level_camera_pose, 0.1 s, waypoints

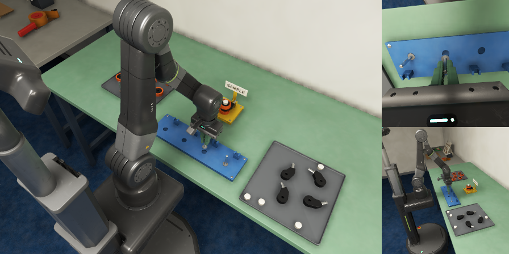R 63 890 655, 0 100 0, -81 0 58, 7. Base. Camera 982, 1 78 63, 100 -1 0
R516723414500600500419500558007 B500500500

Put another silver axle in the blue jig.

R516725414500600500418500558000 B500499500
